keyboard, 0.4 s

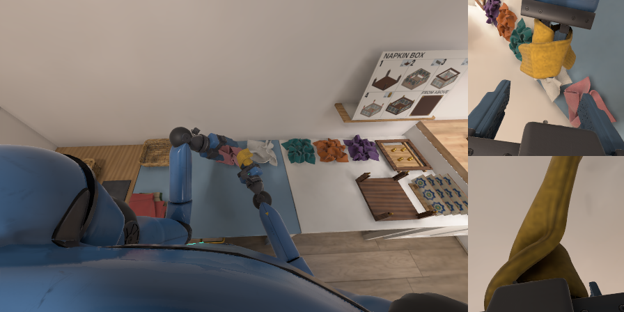R 37 652 435, -33 0 94, -71 65 -25, 8. L -26 593 422, 68 69 25, -65 73 -23, 85. Base. Camera 1690, 0 83 56, 100 0 0

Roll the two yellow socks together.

R> f1 i9 l26 x8
